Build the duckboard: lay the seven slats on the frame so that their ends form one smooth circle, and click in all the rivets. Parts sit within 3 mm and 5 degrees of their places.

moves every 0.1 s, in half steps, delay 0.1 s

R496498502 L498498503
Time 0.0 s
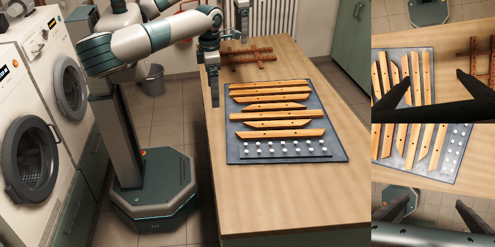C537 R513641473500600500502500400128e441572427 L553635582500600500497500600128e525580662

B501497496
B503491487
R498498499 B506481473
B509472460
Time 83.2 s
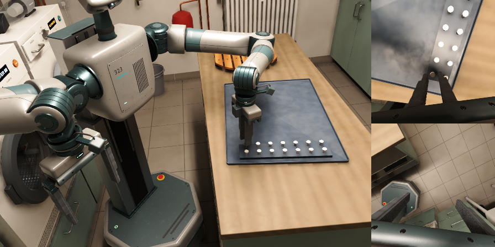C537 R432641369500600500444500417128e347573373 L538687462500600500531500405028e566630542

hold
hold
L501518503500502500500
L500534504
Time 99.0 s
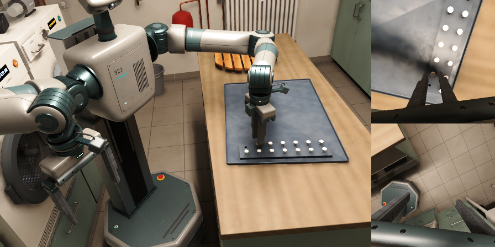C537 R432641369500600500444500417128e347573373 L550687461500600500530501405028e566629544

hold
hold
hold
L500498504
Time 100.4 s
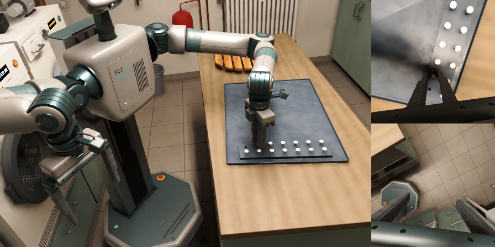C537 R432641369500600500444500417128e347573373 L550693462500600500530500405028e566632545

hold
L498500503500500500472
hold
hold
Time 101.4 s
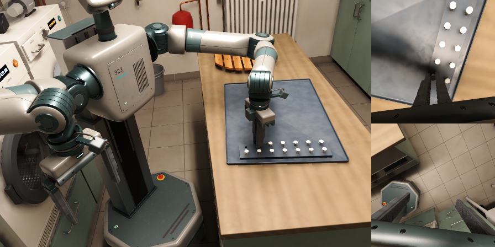C537 R432641369500600500444500417128e347573373 L550691462500600500530500405014e566631545

L506428586
L511446615
L514468633
L513484642
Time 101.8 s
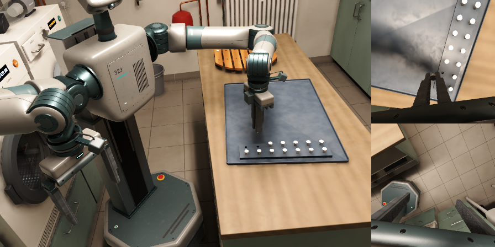C537 R432641369500600500444500417128e347573373 L551680473501600499530499405014e568626556

L514496645
L514498645
L514500645
L512500644e458488643
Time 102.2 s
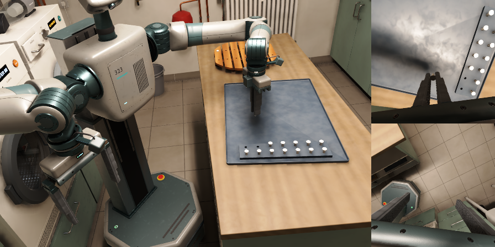C537 R432641369500600500444500417128e347573373 L553678496500600499530499405014e566625579

L509500645e449482643
L507498645
L502498645
L500498644
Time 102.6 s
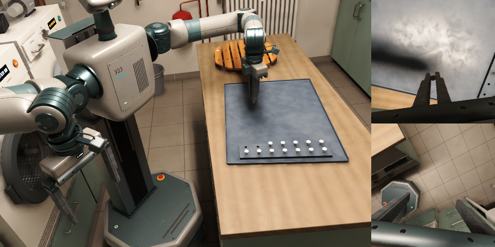C537 R432641369500600500444500417128e347573373 L556678520500600500530500405014e558622604

L496500643
L492500643
L486500644
L483498642
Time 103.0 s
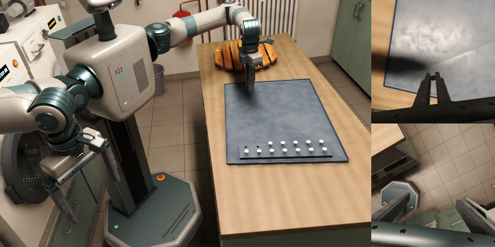C537 R432641369500600500444500417128e347573373 L556678543500600500530500405014e544619627

L480498643
L476498641
L472498640
L468498640
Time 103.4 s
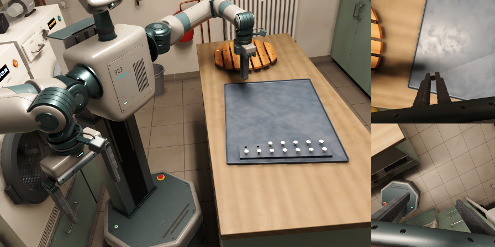C537 R432641370500600500444500417128e347573373 L553678567500600500530500405014e523614646

L463500639e354464569
L459500639e351466558
L455500637e350470548
L454500636e352474538
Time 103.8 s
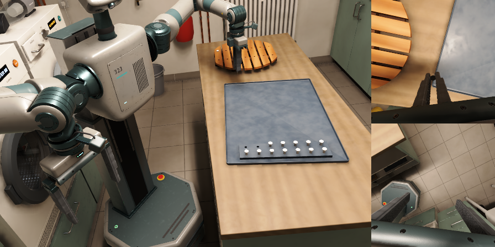C537 R432640369500600500444500417128e347572373 L548678590500600500530500405014e499607659

L452498635e356480528
L452498635e361484520
L452500635e368488512
L452502635e376492506
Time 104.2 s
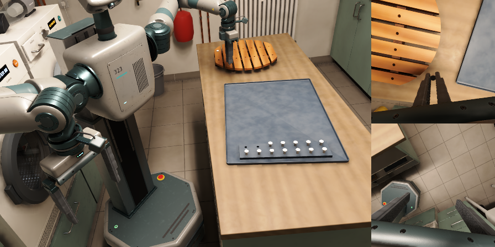C537 R432641370500600500444500417128e347572373 L542679609500600500530500405014e474604665

L454508631
L456512624
L465518598
L474522569
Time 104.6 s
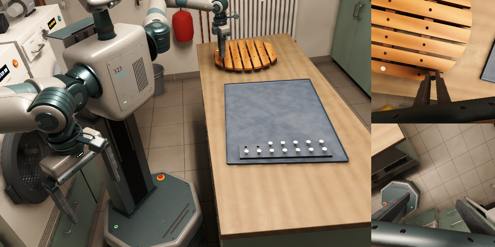C537 R432641369500600500444500417128e347572373 L534679631500600499530499405014e455603665

L486518538
hold
hold
hold
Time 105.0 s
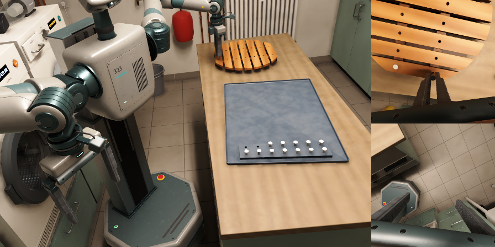C537 R432641370500600500444500417128e347572373 L530683643500600500530500405014e449603665

hold
hold
hold
L499498497
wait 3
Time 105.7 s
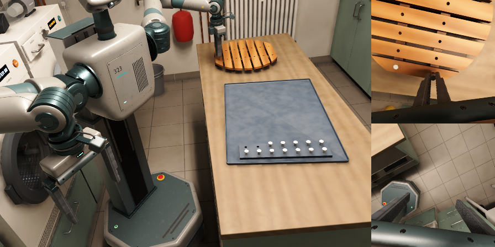C537 R432641370500600500444500417128e347572373 L530683643500600500530500405014e450602665

hold
L497506501
L496512502
L496516502
L497518501e499516502
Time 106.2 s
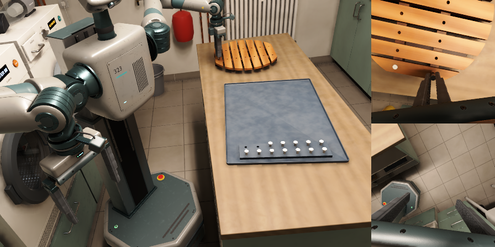C537 R432641370500600500444500417128e347572373 L530684643500600500530500405014e450603665

L498518499e499514502
L498518499
L500512500
hold
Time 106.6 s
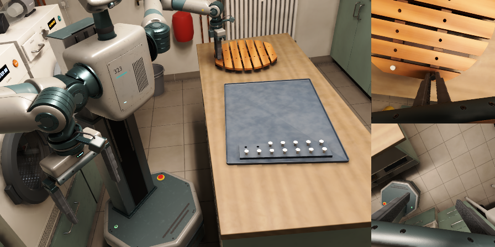C537 R432641370500600500444500417128e347572373 L530687643500600500530500405014e450605665

hold
hold
L497500501500500500510
L497498501500500500508
L497486501
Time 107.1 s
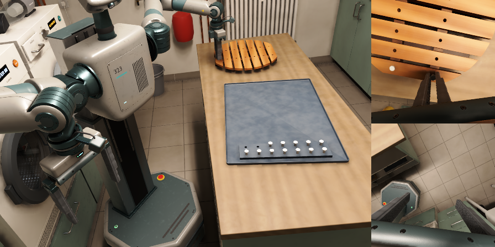C537 R432641370500600500444500417128e347572373 L530688643500600500530500405022e450605665

L500472500
L500472500
L500480500498500499485
hold
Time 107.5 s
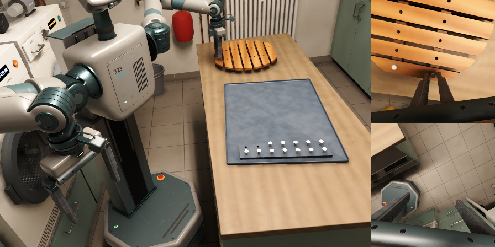C537 R432641370500600500444500417128e347572373 L530685643500600500530500405022e449603665

L497500501
L499512502500500500500
L498522499
L500532500
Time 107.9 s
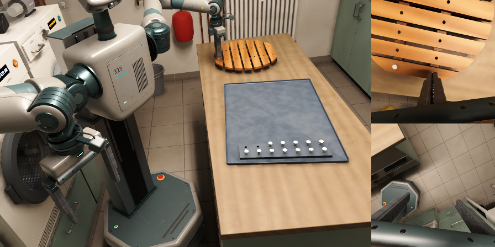C537 R432641370500600500444500417128e347572373 L530684643500600499530499405003e449603665

L500536500
L500530500
hold
L500518500
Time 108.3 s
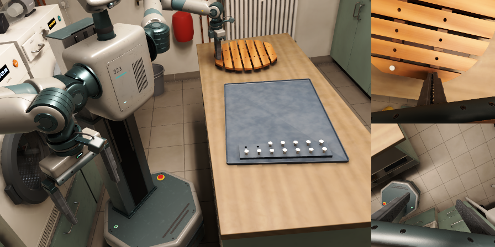C537 R432641369500600500444500417128e347572373 L530688643500600500530500405003e450604665

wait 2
L500508500e497510501
L500498500
L500496500
L500494500500500500519
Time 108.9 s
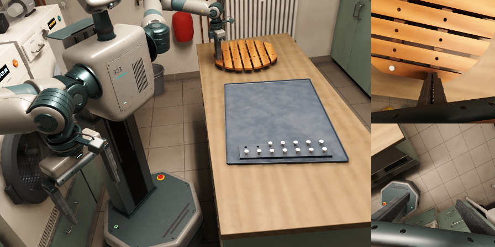C537 R432641369500600500444500417128e347573373 L530688643500600500530500405003e450605665

L500496500500500500500
L498498499
L498504499
L497510501
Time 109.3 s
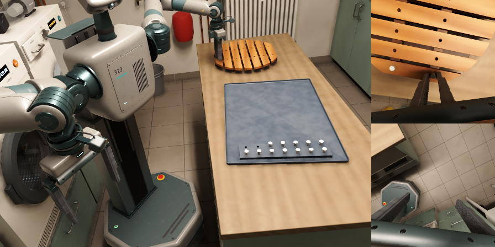C537 R432641369500600500444500417128e347572373 L530688643500600500530500405022e450605665

hold
L499506502500500500478
L500500500
L500498500
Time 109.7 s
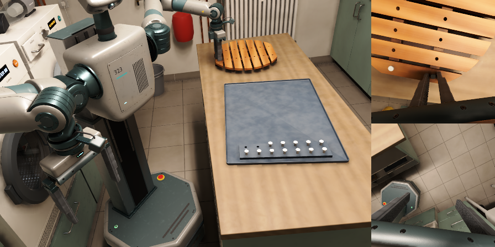C537 R432641370500600500444500417128e347573373 L530689643500600500530500405014e450605665

L500496500
L500494500
hold
hold
L500494500500500500514
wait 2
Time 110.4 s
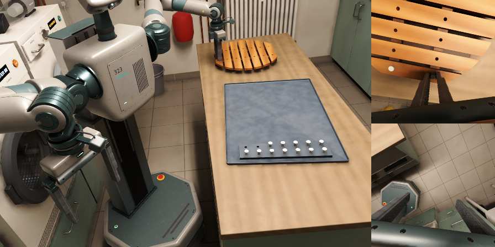C537 R432640370500600500444500417128e347573373 L530689643500600500530500405028e450605665

hold
L497496501
L499476497
L502456489
L513444456e521486501
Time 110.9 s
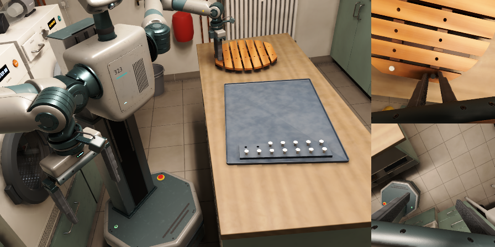C537 R432641370500600500444500417128e347573373 L530688643500600500530500405028e450604665

L525448421e547490503
L538464389e576500507
L545480375
L546492369
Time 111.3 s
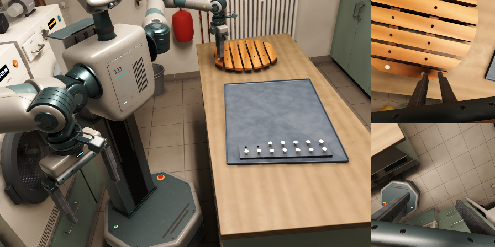C537 R432641370500600500444500417128e347572373 L533679632500600500530500405028e456602665

L547496367
L544498368e632520488
L543498366
L543498366
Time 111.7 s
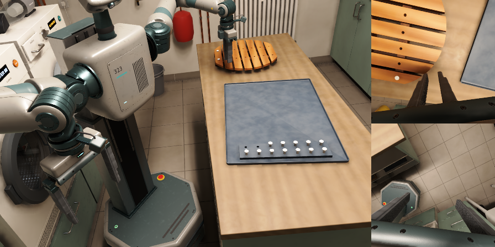C537 R432641369500600500444500417128e347572373 L541678611499600500530501405028e477603664

L543498366
L541498365
L539498364
L535498364
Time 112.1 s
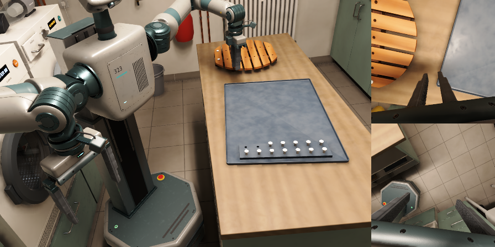C537 R432641369500600500444500417128e347572373 L548678588499600500530500405028e501607658

L533498363
L530498364
L527498361
L524498362
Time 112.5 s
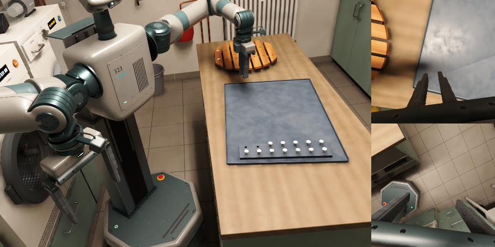C537 R432641369500600500444500417128e347572373 L554678568499600500530500405028e525614645

L522498361
L518498361e606526378
L515498361
L511498361
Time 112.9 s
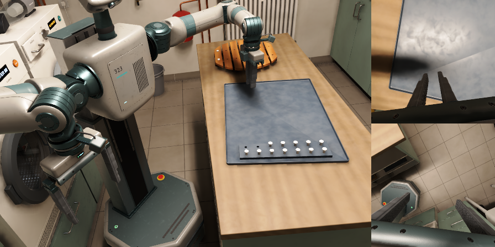C537 R432641369500600500444500417128e347572373 L558678542499600500530500405028e545620626

L509496360
L507498359
L506498360
L504498361
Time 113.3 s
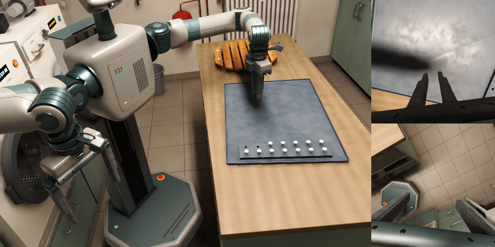C537 R432641369500600500444500417128e347572373 L560678519499600500530500405028e558623603

L501498362
L500498359
L500500359
L501504362e516498360
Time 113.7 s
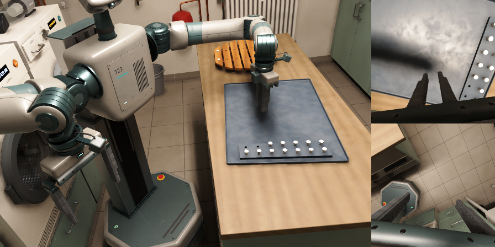C537 R432641369500600500444500417128e347573373 L561678496499600500530501405028e566625579

L500510363e508500362
L500522371
L502534383
L502542414
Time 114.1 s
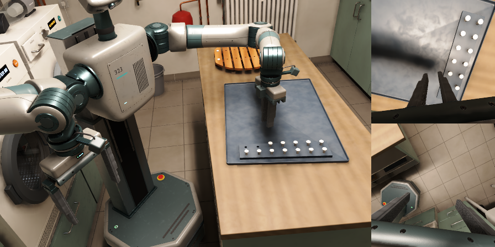C537 R432641369500600500444500417128e347573373 L561680473499600501530501405028e568625556

L502544447
L500532477
hold
hold
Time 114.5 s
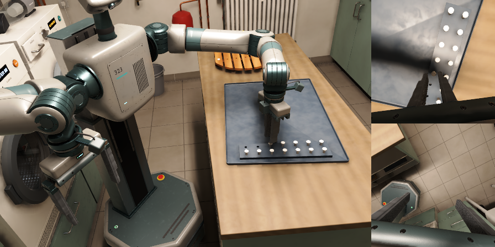C537 R432641369500600500444500417128e347573373 L561686461499600501530501405028e566629545

hold
hold
hold
hold
L500498504
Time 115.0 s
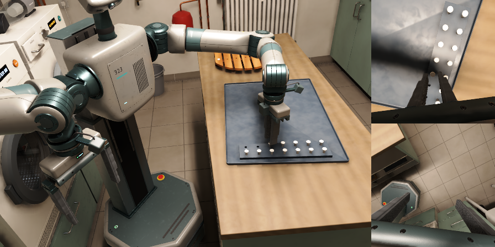C537 R432641369500600500444500417128e347573373 L561687460500600500530500405028e566629545

L499498506
hold
hold
hold
L501518503
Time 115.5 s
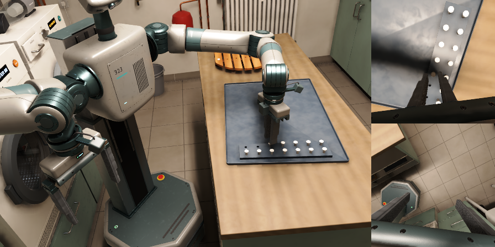C537 R432641369500600500444500417128e347573373 L561687461500600500530500405028e566629545

L501536503
L501540503
L501528503
L501514503
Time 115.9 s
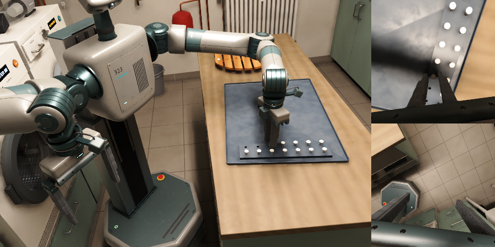C537 R432641369500600500444500417128e347573373 L561692461500600500530500405028e566632546

hold
hold
L499498502500500500472
hold
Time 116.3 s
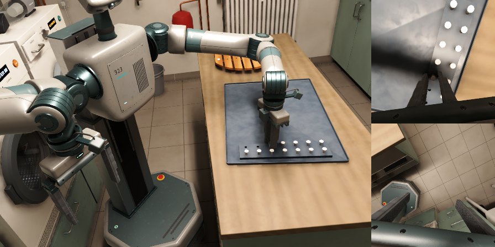C537 R432641369500600500444500417128e347573373 L561693461500600500530500405028e566633546

hold
hold
L498496503
L498480503
L499460506
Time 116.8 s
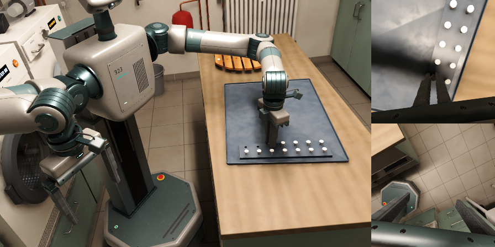C537 R432641369500600500444500417128e347573373 L561693461500600500530500405014e566633545

L499434525
L496420552
L492428589
L488446618
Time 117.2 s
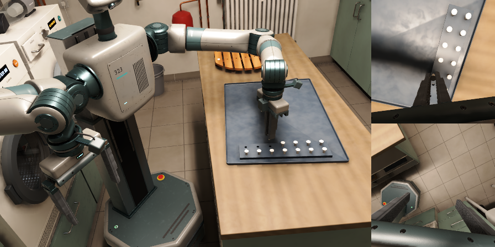C537 R432641369500600500444500417128e347573373 L561685464500600500530500405014e567628548

L486472637
L486484644
L487496647
L487498647
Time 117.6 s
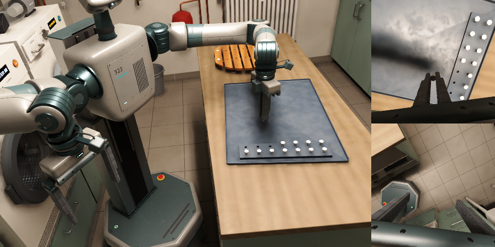C537 R432641369500600500444500417128e347573373 L559678487500600499530499405014e567625568

L487500647502500501500
L485500646e459486646
L485500646
L485500646
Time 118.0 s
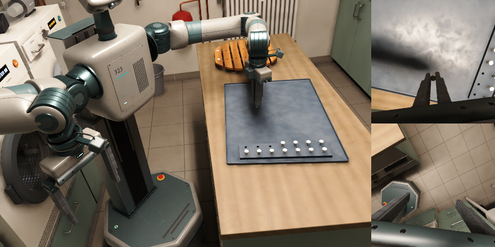C537 R432641369500600500444500417128e347573373 L557678510500600499530499405014e563625592

L484500648
L485500646
L485500646
L485500646
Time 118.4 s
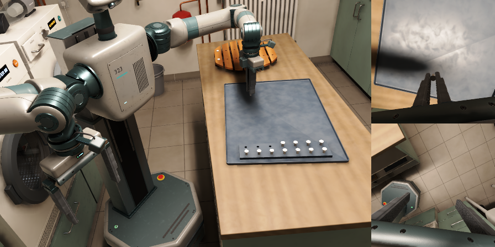C537 R432641369500600500444500417128e347573373 L555678534500600499530499405014e551622616

L485500646
L486498644
L486498644
L486498644
